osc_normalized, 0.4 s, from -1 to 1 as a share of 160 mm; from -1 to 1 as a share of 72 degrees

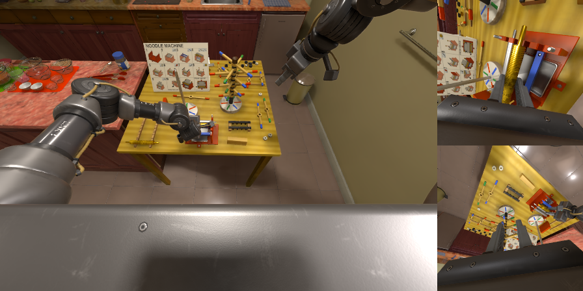R 568 -222 430, 35 18 -92, -70 71 -12, 26. L 613 114 116, 69 -2 -72, -72 2 -69, 23. Base. Head 0 60. Camera 117 -1 753, 50 0 -87, 0 -100 0

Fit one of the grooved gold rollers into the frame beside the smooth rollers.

[0.000, 0.000, 0.000, 0.000, 0.000, 0.000, 0.53, -0.005, 0.007, -0.050, 0.038, -0.002, -0.002, 1.00, 0.000, 0.000, 0.000, 0.000, 0.000]
